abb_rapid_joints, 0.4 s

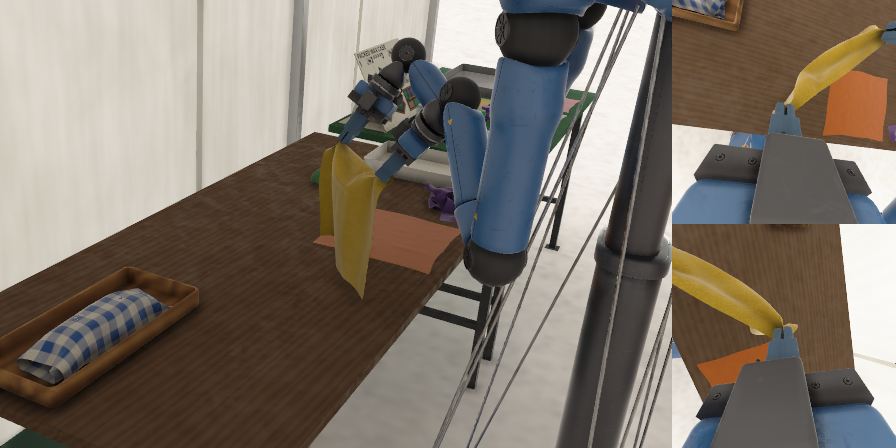R joints 8 7 127 24 -107 -84, 512 -191 1108, 45 32 -83, 89 -10 45, 2. L joints -56 -4 139 -28 -106 39, 359 -20 1107, 59 -8 -80, -6 -100 6, 2. Torso joints 790. Base. Camera -92 1401 1632, 33 -86 -40, -92 -39 7
T_ROB_R: MoveAbsJ [8.1,7.0,127.3,23.6,-107.0,-84.4], vmax, fine, tool0;
T_ROB_R: g_MoveTo 1.8;
T_ROB_L: MoveAbsJ [-55.9,-4.1,138.8,-27.5,-106.3,39.1], vmax, fine, tool0;
T_ROB_L: g_MoveTo 1.9;
Set_torso [789.6];
Set_base [0.0,0.0,0.0];

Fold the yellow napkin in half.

T_ROB_R: MoveAbsJ [7.4,6.5,126.2,23.0,-105.2,-84.6], vmax, fine, tool0;
T_ROB_L: MoveAbsJ [-54.9,-5.2,138.1,-26.8,-104.5,39.3], vmax, fine, tool0;
T_ROB_L: g_MoveTo 2.9;
